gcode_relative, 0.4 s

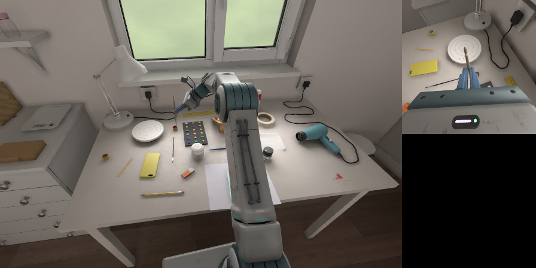R 755 104 907, 22 69 -69, 95 -31 -1, 5. Base. Head -11 42. Camera 5 134 1421, 72 -14 -67, -20 -98 0

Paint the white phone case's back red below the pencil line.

G91 G1 X21.7 Y6.5 Z-13.3 A0.0 B0.0 C0.0 S0.4
